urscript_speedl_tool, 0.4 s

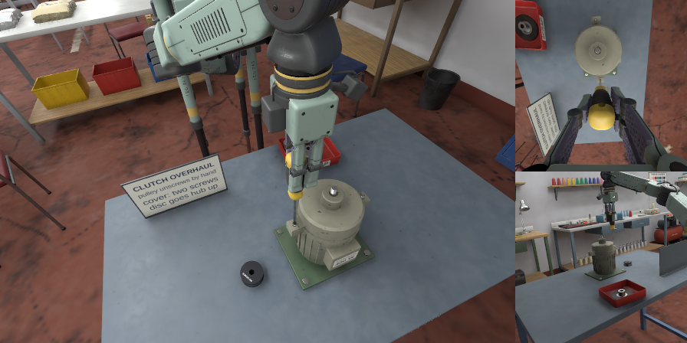R 41 300 272, 0 100 -1, 30 -1 -95, 31. Base. Camera 628, -6 74 67, 100 8 0

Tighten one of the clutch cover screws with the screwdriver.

speedl(in_tool([-0.003, -0.005, 0.000, 0.01, 0.00, 2.09]), a=5)
rq_move(209)
set_base([0.000, 0.000, 0.000])
